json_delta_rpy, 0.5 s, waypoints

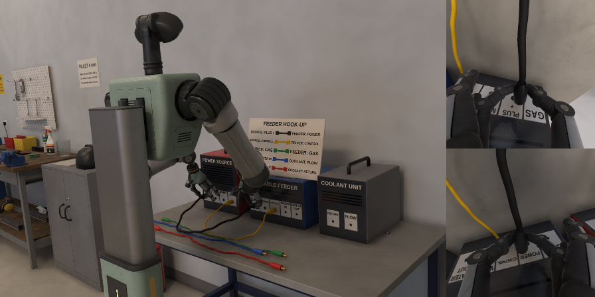R 595 54 110, 37 8 -93, 14 98 14, 17, tips 0 -19 144, 23 78 145, 0 16 146, -23 78 145. L 594 393 106, 34 1 -94, -17 98 -5, 17, tips 0 19 144, 23 -78 145, 0 -16 146, -23 -78 145. Base. Camera -848 -1181 680, 71 69 -16, 69 -72 -7

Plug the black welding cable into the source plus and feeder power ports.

{"right": {"position": {"x": 8.9, "y": 7.3, "z": -41.6}, "rotation": {"roll": 1.9, "pitch": -0.4, "yaw": 8.3}, "grip": 0.02, "thumb": {"thumb_x": 0.0, "thumb_y": 24.1, "thumb_z": -11.4}, "index": {"index_x": 0.0, "index_y": -0.1, "index_z": 0.1}, "middle": {"middle_x": 0.0, "middle_y": -37.7, "middle_z": -21.9}, "ring": {"ring_x": 0.0, "ring_y": 0.3, "ring_z": -0.1}}, "left": {"position": {"x": 9.9, "y": -5.1, "z": -37.5}, "rotation": {"roll": -0.8, "pitch": -0.4, "yaw": -7.8}, "grip": 0.02, "thumb": {"thumb_x": 0.0, "thumb_y": -24.4, "thumb_z": -11.2}, "index": {"index_x": 0.0, "index_y": -0.1, "index_z": -0.8}, "middle": {"middle_x": 0.0, "middle_y": 36.8, "middle_z": -21.8}, "ring": {"ring_x": 0.0, "ring_y": 0.3, "ring_z": 0.1}}, "base": {"forward": -0.1, "left": 0.3, "turn_left": 0.0}}
